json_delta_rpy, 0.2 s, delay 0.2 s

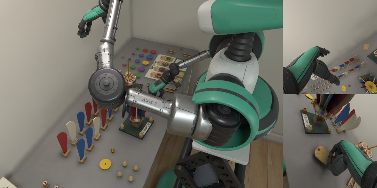R 348 -273 28, 0 1 -100, 77 64 1, 0, tips 17 37 106, 19 52 108, 7 44 68, -10 41 61, -22 40 55. L 500 -15 542, 0 0 -100, -100 0 0, 96, tips 15 12 123, 21 -106 124, 4 -106 125, -13 -107 122, -28 -104 102. Base. Camera 43 660 975, 29 -68 -68, -92 -39 0

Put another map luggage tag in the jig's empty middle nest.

{"right": {"position": {"x": -3.7, "y": -28.3, "z": 6.4}, "rotation": {"roll": 0.6, "pitch": -0.1, "yaw": -8.1}, "grip": 0.01}}
